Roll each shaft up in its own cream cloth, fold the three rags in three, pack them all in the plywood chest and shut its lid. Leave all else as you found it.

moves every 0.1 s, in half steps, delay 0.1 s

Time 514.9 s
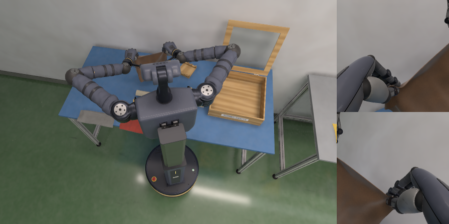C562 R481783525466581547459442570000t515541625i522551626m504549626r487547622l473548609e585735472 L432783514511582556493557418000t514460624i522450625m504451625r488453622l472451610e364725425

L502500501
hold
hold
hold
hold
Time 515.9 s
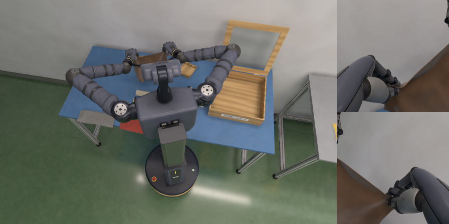C562 R482783525466582547459442570000t515541625i522551626m504549626r487547622l473548609e585735472 L433783514511582556493557418000t514460624i522450625m504451625r488453622l472451610e364725425

hold
hold
hold
hold
hold
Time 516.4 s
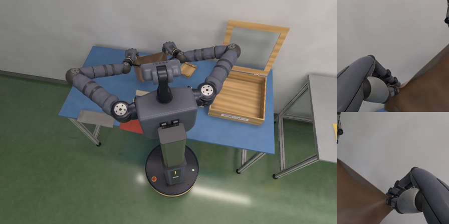C562 R482783525466582547459442570000t515541625i522551626m504549626r487547622l473548609e585735472 L433783514511582556493557418000t514460624i522450625m504451625r488453622l472451610e364725425

hold
hold
hold
hold
hold
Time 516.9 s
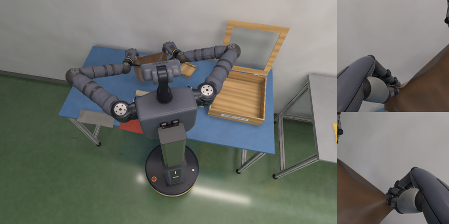C562 R482783525466582547459442570000t515541625i522551626m504549626r487547622l473548609e585735472 L433783514511582556493557418000t514460624i522450625m504451625r488453622l472451610e364725425

hold
hold
hold
hold
B499500499
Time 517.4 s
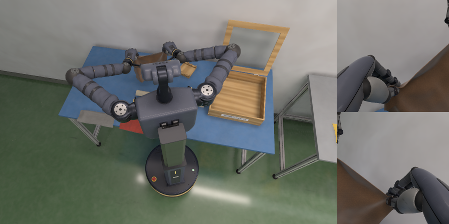C562 R482783525466582547459442570000t515541625i522551626m504549626r487547622l473548609e585735472 L433783514511582556493557418000t514460624i522450625m504451625r488453622l472451610e364725425

B491500493
B479500484
L503496492502500501500 B466501474
R508492486 B455501465
L509490485 B447502459
